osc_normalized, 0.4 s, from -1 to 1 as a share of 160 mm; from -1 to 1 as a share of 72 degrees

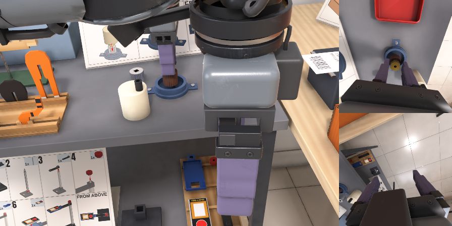R 518 -129 179, 0 0 -100, 0 -100 0, 94. L 399 267 66, 0 0 -100, 4 -100 0, 35. Base. Camera 503 -359 409, -14 79 -60, 99 12 -8

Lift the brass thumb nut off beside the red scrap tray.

[0.000, 0.000, 0.000, 0.000, 0.000, 0.000, -1.00, -0.001, -0.001, 0.000, 0.003, 0.000, 0.004, 1.00, 0.000, 0.000, 0.000]
